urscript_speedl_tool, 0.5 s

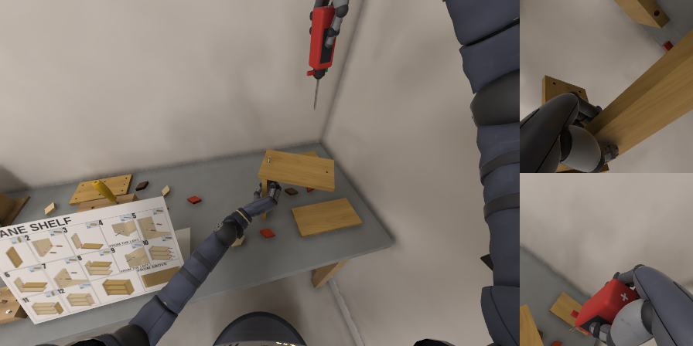R 140 94 487, 0 100 0, -30 0 95, 35, tips 17 25 124, 22 75 126, 6 75 125, -12 67 122, -28 71 109. L 29 501 419, 15 -21 97, -99 6 16, 10, tips 14 -34 124, 23 -58 126, 4 -60 125, -12 -60 121, -28 -58 109. Base. Head 0 47. Camera 673, 0 73 68, 100 0 0

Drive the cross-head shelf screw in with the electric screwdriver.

speedl(in_tool([0.141, -0.029, 0.098, -0.03, 0.10, -0.04]), a=5) # right
rq_move(202) # right
set_thumb([0.000, 0.000, 0.000]) # right
set_index([0.000, 0.000, 0.000]) # right
set_middle([0.000, 0.000, 0.000]) # right
set_ring([0.000, 0.000, 0.000]) # right
set_little([0.000, 0.000, 0.000]) # right
speedl(in_tool([0.000, 0.000, 0.000, 0.00, 0.00, 0.00]), a=5) # left
rq_move(255) # left
set_thumb([0.002, 0.002, 0.004]) # left
set_index([0.000, 0.000, 0.002]) # left
set_middle([0.000, 0.000, 0.000]) # left
set_ring([0.000, 0.000, 0.000]) # left
set_little([0.000, 0.000, 0.000]) # left
set_base([0.000, 0.000, 0.000])
set_head([0.00, 0.00])
